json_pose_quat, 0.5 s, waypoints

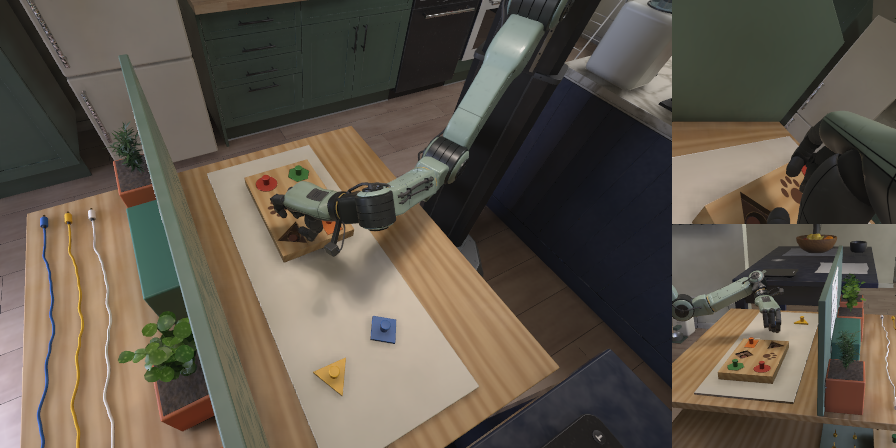R 687 -247 90, 0 -34 -94, 0 -94 34, 24, tips 22 27 128, 22 86 131, 8 53 89, -13 48 80. Base. Camera 1073 103 748, -54 -32 -78, -57 82 6
{"arm": {"position": [0.687, -0.247, 0.090], "rotation": [0.171, 0.985, 0.001, 0.001], "gripper": 0.024, "thumb": [0.022, 0.027, 0.128], "index": [0.022, 0.086, 0.131], "middle": [0.008, 0.053, 0.089], "ring": [-0.013, 0.048, 0.080]}, "base": [0.000, 0.000, 0.000]}

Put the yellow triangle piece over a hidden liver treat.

{"arm": {"rotation": [0.171, 0.985, 0.002, 0.001], "gripper": 0.044, "thumb": [0.080, 0.109, 0.097], "index": [0.030, 0.168, 0.120], "middle": [0.004, 0.175, 0.130], "ring": [-0.022, 0.146, 0.134]}}
